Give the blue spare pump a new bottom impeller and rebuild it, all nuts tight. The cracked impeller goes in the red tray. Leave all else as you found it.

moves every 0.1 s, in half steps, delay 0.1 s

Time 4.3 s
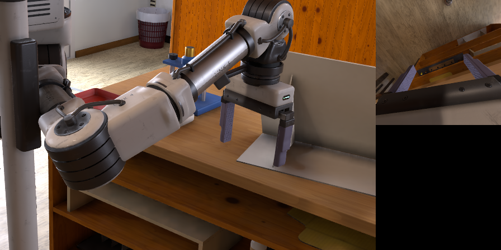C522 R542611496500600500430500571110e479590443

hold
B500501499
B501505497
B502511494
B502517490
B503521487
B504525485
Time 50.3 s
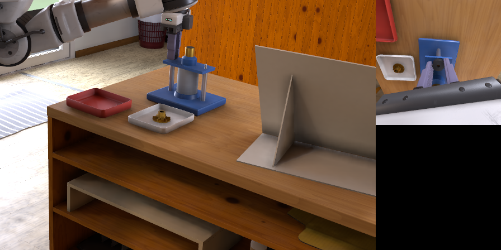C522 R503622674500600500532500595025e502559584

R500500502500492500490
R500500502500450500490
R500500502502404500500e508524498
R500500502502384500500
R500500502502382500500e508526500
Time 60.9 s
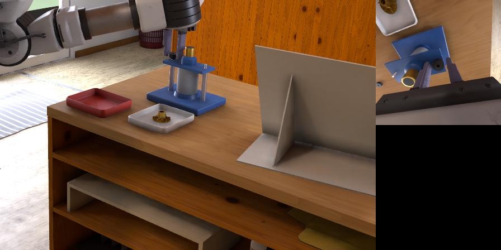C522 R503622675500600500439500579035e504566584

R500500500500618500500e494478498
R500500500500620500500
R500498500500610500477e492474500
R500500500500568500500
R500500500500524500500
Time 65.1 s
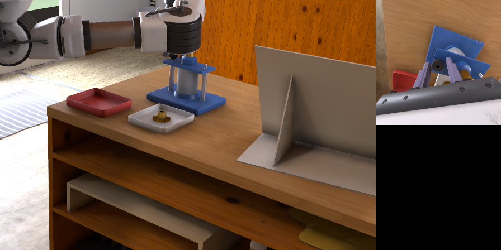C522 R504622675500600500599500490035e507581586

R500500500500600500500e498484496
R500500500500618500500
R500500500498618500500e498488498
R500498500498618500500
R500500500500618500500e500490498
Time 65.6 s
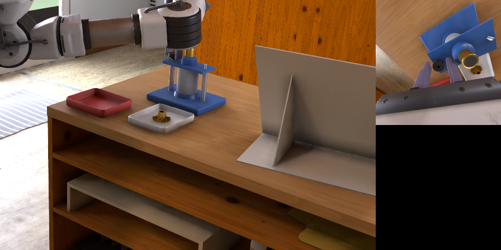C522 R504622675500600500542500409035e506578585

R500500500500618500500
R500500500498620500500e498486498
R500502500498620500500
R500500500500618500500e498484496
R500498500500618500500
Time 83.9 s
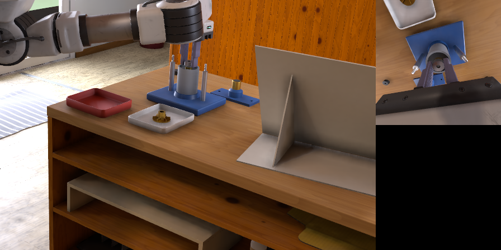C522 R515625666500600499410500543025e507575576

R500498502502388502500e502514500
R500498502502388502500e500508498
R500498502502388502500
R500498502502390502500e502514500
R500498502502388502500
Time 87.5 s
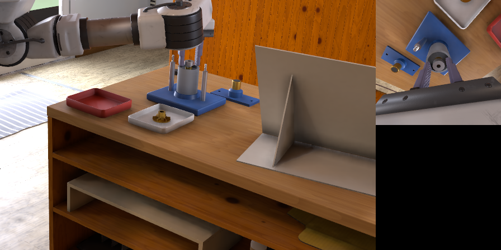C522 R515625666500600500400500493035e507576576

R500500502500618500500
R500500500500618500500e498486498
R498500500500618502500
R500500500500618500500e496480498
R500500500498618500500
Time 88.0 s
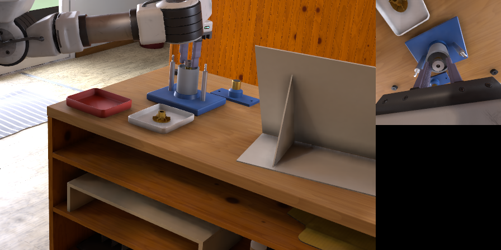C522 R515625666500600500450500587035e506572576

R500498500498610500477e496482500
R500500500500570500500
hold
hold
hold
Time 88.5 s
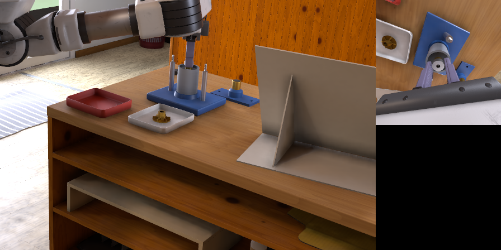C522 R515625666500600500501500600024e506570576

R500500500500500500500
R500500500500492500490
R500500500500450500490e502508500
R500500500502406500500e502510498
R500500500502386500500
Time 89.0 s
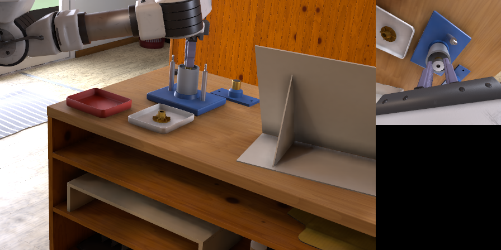C522 R515625666500600500465500594024e506571576

R500500500500382500500e504520504
R500500500500382500500e502512500
R500500500502382500500
R500500500502382500500e502514498
R500500500500382500500
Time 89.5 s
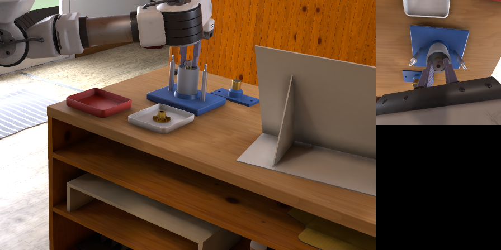C522 R515624666500600500401500510023e507575576

R500500500500382500500e502512502
R500500500500380500500
R500500500500380500500e502514504
R502500500502382500500e500506498
R502500500502382500500
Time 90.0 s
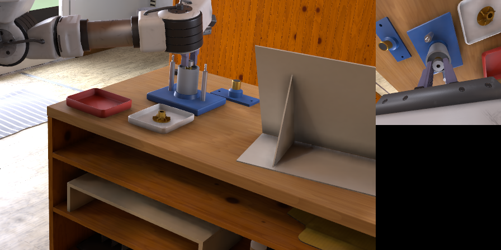C522 R515624666500600500448500415023e507579577

R502500500502382500500e502510504
R502500500502382500500
R502500500502382500500e502510504
R502500500502382500500
R502500502502382500500e500506498
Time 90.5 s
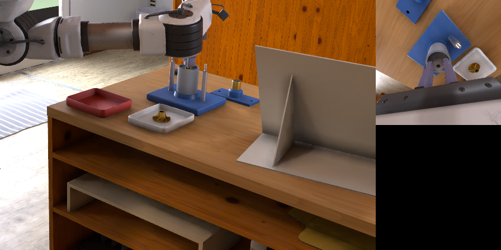C522 R515624666500600500553500415023e508582577

R502500502502382502500
R502500500502388502512e500504498
R502500500502430500500
R502500500502474500500
R500500500
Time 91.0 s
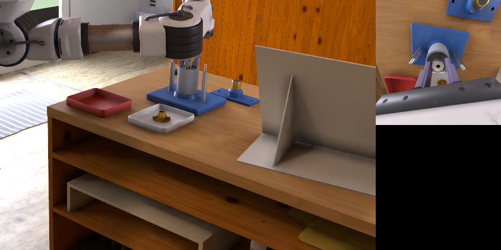C522 R515624666500600500597500475035e508582577

hold
hold
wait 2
R500500500500548500500
R500500500500598500500e500494502
R500500500498618500500
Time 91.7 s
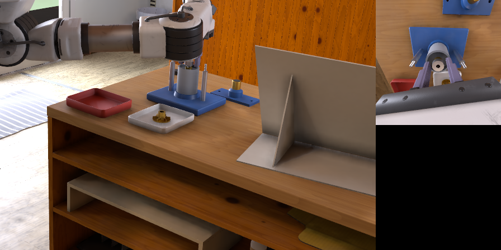C522 R515624666500600500583500444035e508582577

R500500500498618500500e500492502
R500500502500618500500
R500500500500618500500e498486496
R500500500500618500500
R500498500498620500500
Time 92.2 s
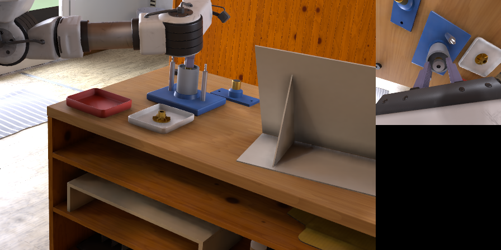C522 R515624666500600500486500401035e507580577

R500500500498620500500e500492502
R500502500500618500500e498484496
R500500500500618500500
R500498500500618502500e498486498
R500498500500618502500
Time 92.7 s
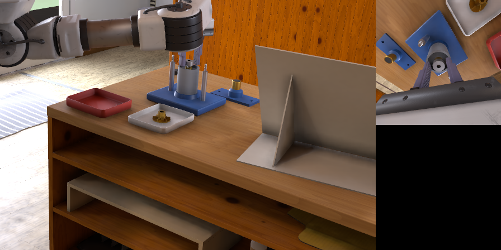C522 R515624666500600500408500460035e507578576

R500500500498618500500
R498502500498618500500e498486500
R498500500498618500500
R500498500500618500500e498486498
R500500500500618500500e496480498
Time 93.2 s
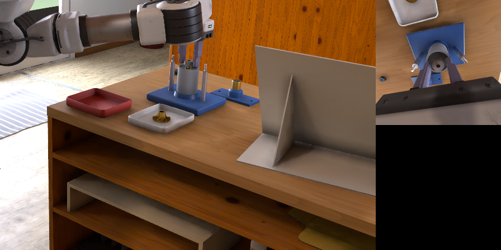C522 R515624666500600500431500573035e506573576

R500502500500618500500
R500500500500610500477
R500500500500570500500e498488500
hold
hold
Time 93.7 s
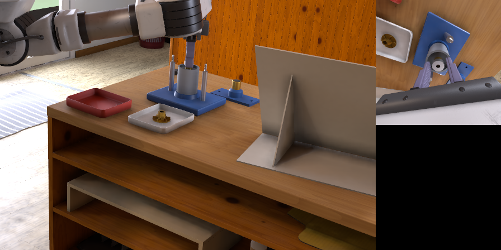C522 R515624666500600500500500600035e506570576

R500500500500500502500
hold
R500500500500492500490
R500500500500450500490
R500500500500406500500e502512500
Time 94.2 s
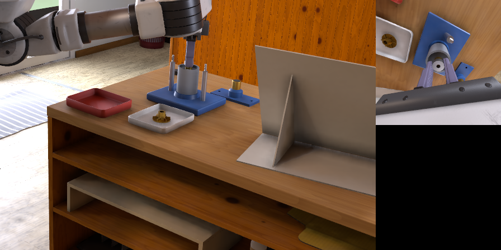C522 R515624666500600500484500599025e506571576

R500500500502386500500
R500500500502382500500e502514498
R500500500502382500500
R500500502502382500500e502514498
R500500502502380500500
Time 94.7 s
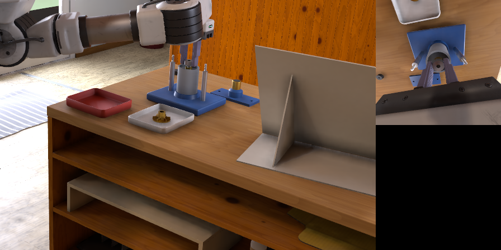C522 R515624666500600500405500531025e507575576

R500500500502380502500e502514498
R500500500502382502500
R500500500502382500500e502512502
R500500500502382500500
R500500500502382500500e502510504
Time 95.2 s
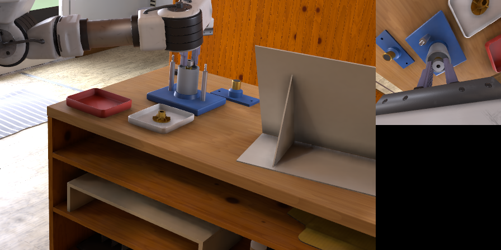C522 R515624666500600500431500428025e507579577

R500498500502382500500
R500498500502382500500e502508504
R500498500502382500500
R500498500502380500500e500506498
R500498500502380500500
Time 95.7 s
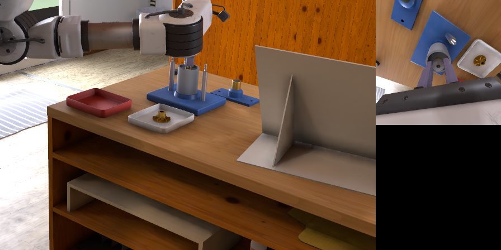C522 R515624666500600500535500406024e507581577

R500498500502382500500e500506498
R500498500502382502500
R500498500502390502510e500504498
R500498500502432500500
hold
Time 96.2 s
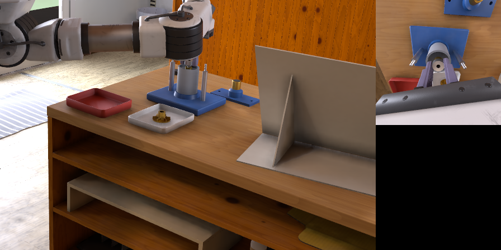C522 R515624666500600500597500475024e507582577

hold
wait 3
R500502500
hold
hold
hold
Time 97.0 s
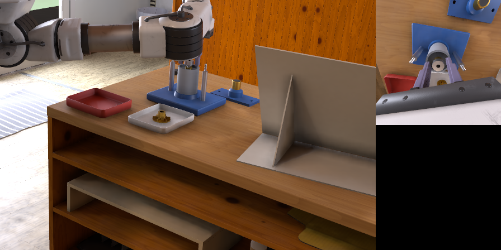C522 R515624666500600500597500475034e508582577

R500500500500550500500
R500500500498600502500e500496502
R500500500498616502500
R500500500498618500500e500492500
R500500500500618500500
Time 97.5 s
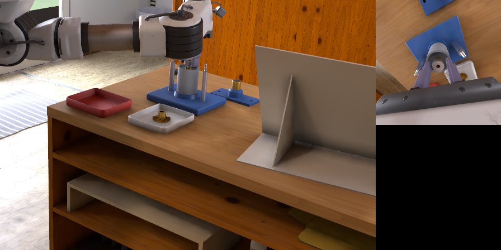C522 R515624666499600500549500413034e507581577

R500500500500618500500e498486496
R500500500498618500500
R500498500498620500500
R500498500498620500500e500492502
R500500500498618500500e498484496
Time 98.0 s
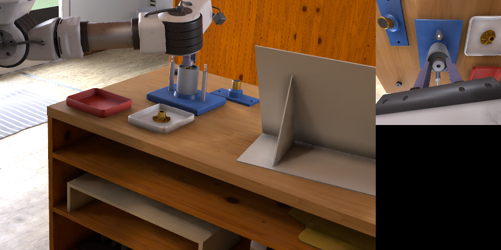C522 R515624666500600500443500418034e507579577

R500500500500618500500
R500502500500618500500e498488496
R500500500498618500500
R500500500498618500500e498484500
R500500502500618500500
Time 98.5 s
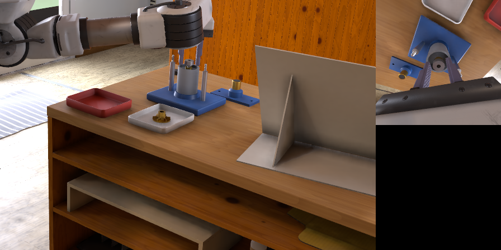C522 R515624666500600500401500515034e507575576

R500500500500618500500e498486498
R500500500500618500500
R500500500498618500500e498486502
R500500500498618502500e496482500
R500500500500610500478
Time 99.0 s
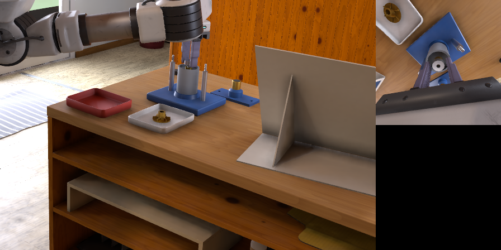C522 R515624666500600500470500595034e506571576

R500500500500570500500
hold
R500500500500504500500
hold
hold
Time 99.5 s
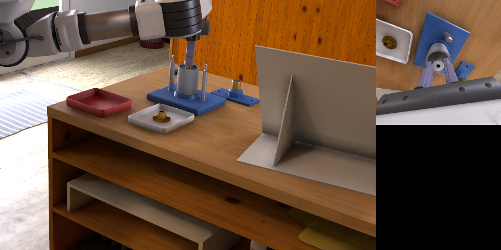C522 R515624666500600500501500600025e506570576

R500500500500490500490
R500500500500450500500e500500498
R500498500502406500500
R500498500502386500500e504518502
R500498500502382500500e502512498
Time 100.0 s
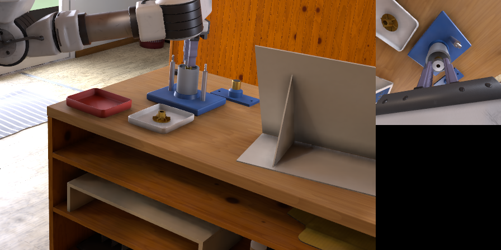C522 R515624666500600500445500584025e506573576

R500496500502382500500
R500496500502382500500e502514498
R500496500502382500500
R500496500502382502500e502512500
R500494500502380502500
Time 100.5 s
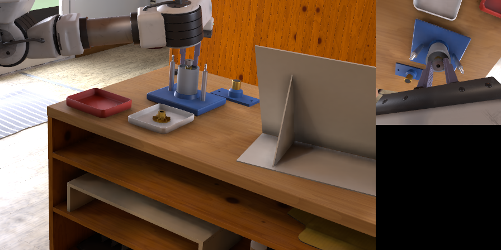C522 R515624666500600500401500488025e507576577

R500494500502380500500e502512502
R502494500502382500500
R502494500502382500500e500504498
R502492500502382500500
R502492500502382500500e500504500
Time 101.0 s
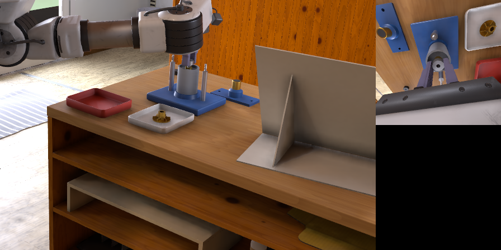C522 R515624666500600500468500405025e507580577

R502492500502382500500e500502500
R502492500502382500500e500504500
R502490500502382498500e502508504
R502490502502382498500e502508504
R502490502504382500500e500502498
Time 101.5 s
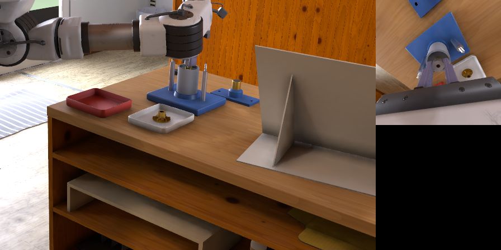C522 R515624666500600499571499429024e508582578

R502490502504390500500e500504502
R502490502502430500500
hold
hold
hold
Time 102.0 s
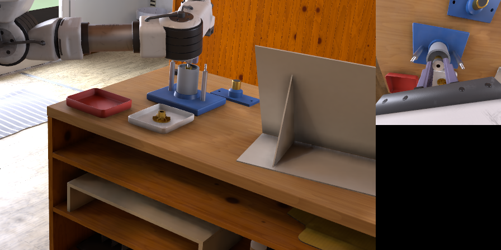C522 R515622666499600500597500475024e508583578

R500486500500508500500
R498468502500518500500e498476504
R488454514500530500500e494446512
R473452527500540500500e489434522
R450474551500544500500e491462546
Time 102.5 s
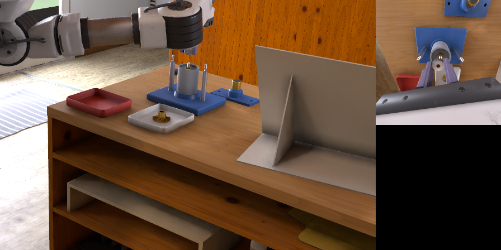C522 R512614669500600500590500456024e506573580

R432504572500544500500e490488568
R425532582498544500500e488500578
R428548580500544500500e488512576
R432564572500544500500e488526568
R438578564500542500500e486532566
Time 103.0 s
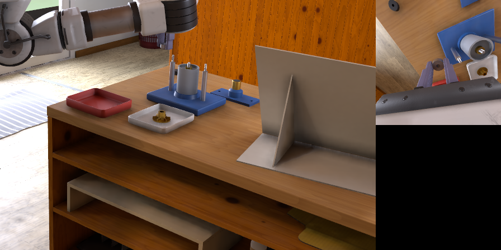C522 R493623689500600500564500423024e503574600

R448590554500542500500e488542552
R461596543502542500500e491556544
R475594525502534500500
R488584512500524500500
R496554504500512500500
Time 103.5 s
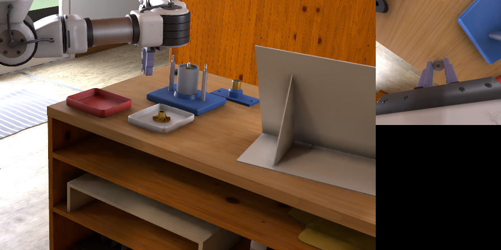C522 R484648699500600500535500406024e501588610

R500528500500504500510
R500512500
hold
R500502500
hold
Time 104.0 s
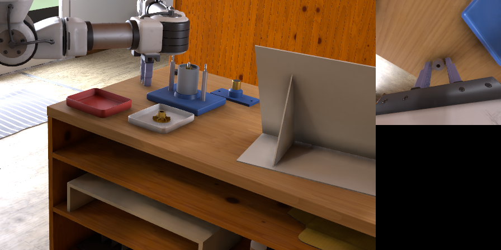C522 R484652699500600500533500406034e501590610

hold
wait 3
R500484500500508500500
R500464498500518500500
R504436496500530500500e502464492
R512412488500538500538e502448490
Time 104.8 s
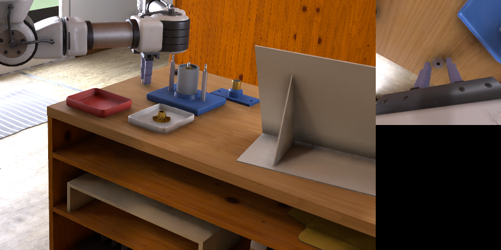C522 R484646699499600500524500403034e501586610

R525402475500542500500e507448472
R539404459498544500500e509452460
R554416444498544500500e514458442
R562430432500544500500e514462430
R570448424500544500500e512468422
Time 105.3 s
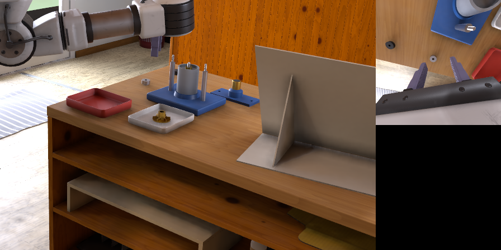C522 R494622689500600500484500401067e504573596

R574462420498542500500
R574478422498542500500
R566494430500542500500e506494430
R548510449500534500500
R527518473498522500500
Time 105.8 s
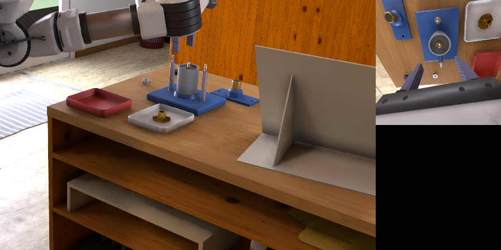C522 R513615668500600501446501416072e506571578

R510514490498510500500
hold
R500500500500500500500
hold
R500502500
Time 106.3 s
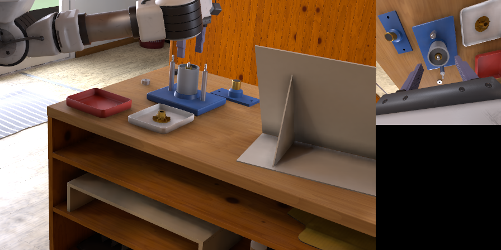C522 R515617666500600500440500420072e506571577

R500512500
R500526500
R498546500
R498558500
R500550500e502518496
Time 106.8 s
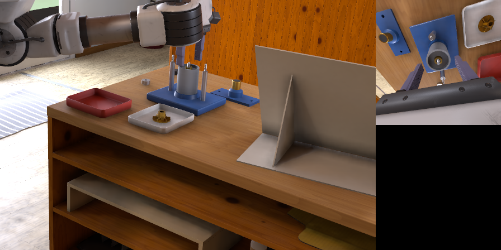C522 R515625666500600500441500420072e507575576

R500530500500502500473e502512500
R500514500e502510502
R500508502e500500500
Re500500502
hold
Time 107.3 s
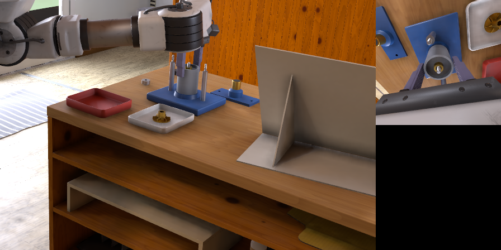C522 R515631666500600500440500420058e507578576

hold
hold
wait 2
R500486500
R500468500
R500442500
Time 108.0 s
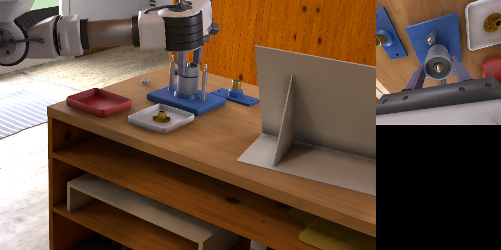C522 R515628666500600500440500420058e507577576

R496426500e494462506
R476430505e492458508
R452448513e494470516
R423476522e495482522
R403500527e497492528
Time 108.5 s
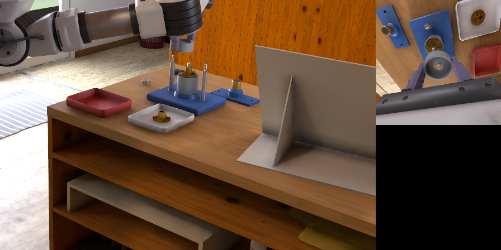C522 R505613669500600500440500420058e505569579

R397526529e497500534
R403548527
R419570522
R433586518
R452600513e503542526
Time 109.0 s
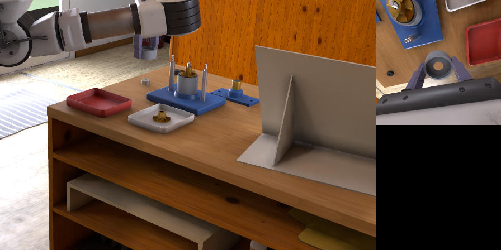C522 R481628676500600500440500420058e506574589

R468604509e503544518
R482592505e504546510
R492576502e502536506
R498548500e502526500
R500524500500500500514e500512502
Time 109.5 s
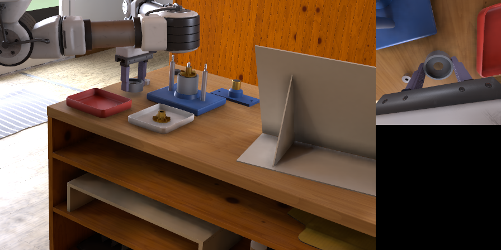C522 R476650677500600500440500420058e506584592

R500512500e500502500
Re500502500
R500500500
hold
hold
hold
